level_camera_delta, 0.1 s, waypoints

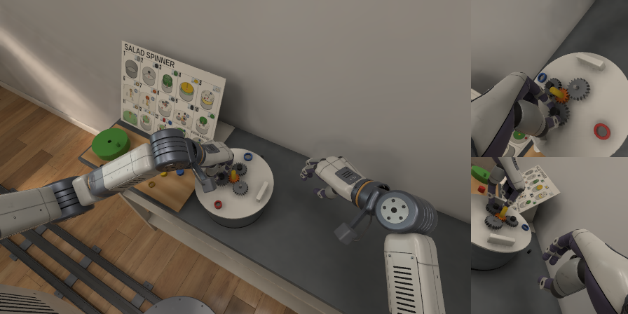R 177 555 289, -18 94 30, -48 -35 81, 27, tips 15 26 124, 24 68 126, 6 68 125, -9 40 66, -21 39 60. L -54 604 345, -1 100 0, -76 -1 -65, 5, tips 16 -32 125, 16 -60 126, 7 -45 63, -10 -43 56, -22 -42 51. Base. Camera 753, -2 83 55, 100 2 0

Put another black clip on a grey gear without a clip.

R500501500500500500499t500499500i501499501m500501500r500500499l500500499 L500497500499500499506t500505500i499495499m500500501r500500501l501501501 B500499500
